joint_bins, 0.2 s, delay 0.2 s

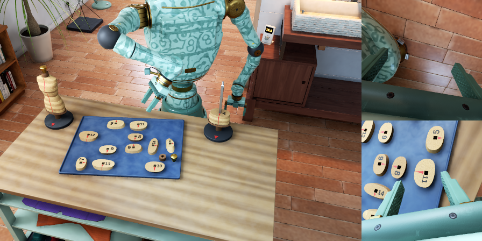R joints 110 33 -126 122 -147 123 131, 402 -280 955, 11 -63 -76, -99 -10 -6, 64. L joints 7 38 -103 55 -18 -22 100, 12 358 462, 0 0 -100, 47 88 0, 110. Torso joints 336. Base. Camera 1567 -459 1862, -73 21 -65, 28 96 0

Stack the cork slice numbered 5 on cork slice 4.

124 154 120 120 123 120 128 141 128 128 128 128 128 128 128 255 128 128 128 128
